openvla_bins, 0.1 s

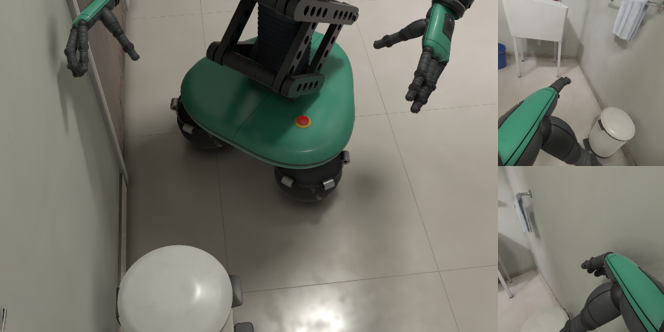R -272 -203 1154, 37 93 5, -71 32 -63, 96, tips 15 -12 123, 21 106 124, 4 106 125, -13 107 122, -28 104 102. L 249 -178 1066, -74 46 49, -12 -81 58, 96, tips 15 12 123, 27 -142 98, 4 -152 103, -17 -136 106, -33 -114 96. Camera 1559, 0 -59 -81

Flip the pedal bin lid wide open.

129 134 137 128 128 128 255 128 128 128 128 128 128 128 128 128 128 128 128 128 128 128 128 134 136 128 128 128 255 128 128 128 128 128 128 128 128 128 128 128 128 128 128 128
